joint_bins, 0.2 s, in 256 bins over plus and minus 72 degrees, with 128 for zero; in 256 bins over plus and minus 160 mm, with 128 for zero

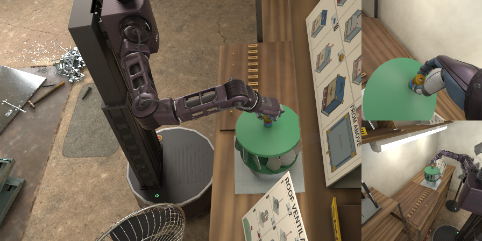R joints 66 84 -55 88 95 -64 -3, 480 -439 272, -2 10 -99, 99 13 0, 26, tips 14 19 104, 19 57 104, 5 58 105, -8 34 51, -18 34 46. Torso joints 761. Base. Camera 379 -1284 1356, -13 62 -77, 98 -2 -18

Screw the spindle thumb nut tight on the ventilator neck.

136 123 122 116 142 118 82 59 128 134 126 128 127 127 128 126 127 128 128 129 128 128 129 128 128 128 128
